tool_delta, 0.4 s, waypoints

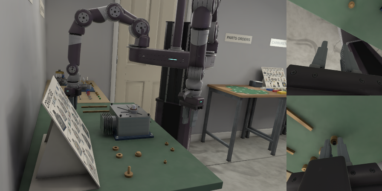R -370 389 1216, 1 100 0, -29 0 -96, 17. L 231 325 936, 0 100 0, -60 0 80, 32. Base. Camera 426, 2 23 97, 100 -8 0

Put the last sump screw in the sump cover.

R500500506500500500500 L500500500500500500500 B500500500
